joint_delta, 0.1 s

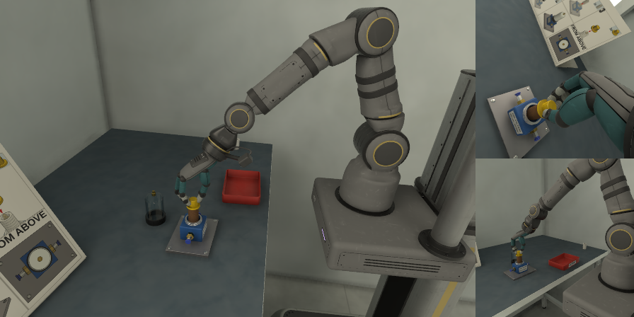R joints -1 13 12 119 15 13 -25, 488 124 959, -1 -1 -100, 92 39 -1, 10, tips 12 29 104, 17 53 105, 3 51 105. Torso joints 560. Base. Camera 362 699 1371, 5 -89 -46, -100 -8 5

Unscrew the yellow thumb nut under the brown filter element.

R742569706440665617081490t503522491i499485494m501493497 B500500500
